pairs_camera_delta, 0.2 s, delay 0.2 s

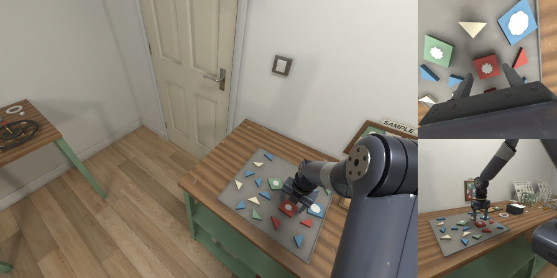R 336 265 758, 1 71 70, 73 47 -49, 70. Base. Camera 771, 0 -72 -70

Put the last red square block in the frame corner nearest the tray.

position x=+1 y=+14 z=+12 rotation rx=+0.4 ry=+0.4 rz=+0.3 | base forward=+0 left=+0 turn_left=+0.0
